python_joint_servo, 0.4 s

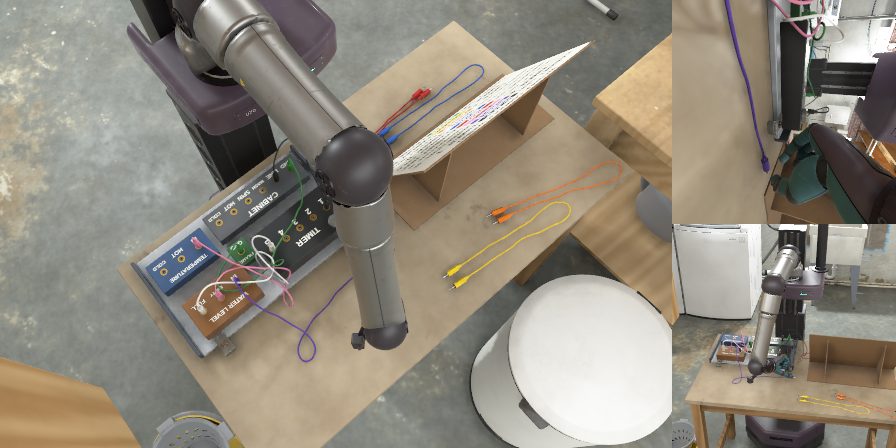R joints 3 88 -8 69 31 86 123, 396 57 24, -18 76 -62, -98 -19 6, 10, tips 15 29 124, 15 64 125, 6 44 74, -10 40 66, -22 39 59. Torso joints 866. Base. Camera 696 -234 1149, -33 21 -92, 63 77 -5
arm.servo_j([0.049, 1.544, -0.141, 1.201, 0.543, 1.500, 2.149])
arm.gripper.move(0.010)
arm.move_thumb(0.015, 0.029, 0.124)
arm.move_index(0.015, 0.064, 0.125)
arm.move_middle(0.006, 0.044, 0.074)
arm.move_ring(-0.010, 0.040, 0.066)
arm.move_little(-0.022, 0.039, 0.059)
torso.move(0.866)
base.move(0.000, 0.000, 0.000)

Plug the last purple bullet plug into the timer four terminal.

arm.servo_j([0.050, 1.580, -0.140, 1.166, 0.546, 1.495, 2.153])
arm.move_index(0.015, 0.065, 0.125)
